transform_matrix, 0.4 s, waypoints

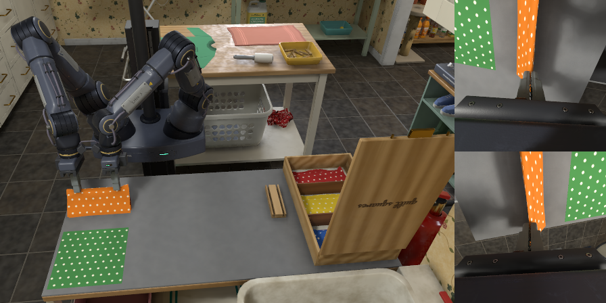R 459 -203 78, 21 0 -98, 98 0 21, 2. L 459 -79 78, 21 1 -98, -98 0 -21, 2. Base. Camera 1396 167 946, -78 10 -62, 11 99 2
right matrix: 0.000 0.978 0.207 0.459 1.000 0.000 -0.001 -0.203 -0.001 0.207 -0.978 0.078; gripper: 0.002
left matrix: 0.005 -0.977 0.214 0.459 -1.000 -0.003 0.007 -0.079 -0.006 -0.214 -0.977 0.078; gripper: 0.002
base: 0.000 0.000 0.000

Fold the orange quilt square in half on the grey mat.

right matrix: -0.002 0.962 0.271 0.432 1.000 0.001 0.002 -0.203 0.002 0.271 -0.962 0.059; gripper: 0.001
left matrix: 0.005 -0.976 0.218 0.431 -1.000 -0.004 0.007 -0.079 -0.006 -0.219 -0.976 0.059; gripper: 0.001
base: 0.000 -0.001 0.000
